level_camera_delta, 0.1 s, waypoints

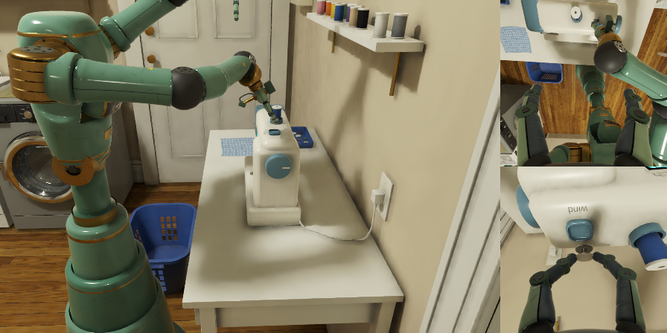R 68 341 973, 50 87 2, -4 0 100, 16, tips 0 -12 96, 0 14 97. L -36 78 1024, 0 100 0, 4 0 -100, 83, tips 0 50 96, 0 -49 97. Camera 660, 0 45 89, 100 0 0

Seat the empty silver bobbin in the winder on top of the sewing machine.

R498509497500500501485t500505499i500491497 L500500501500500500500
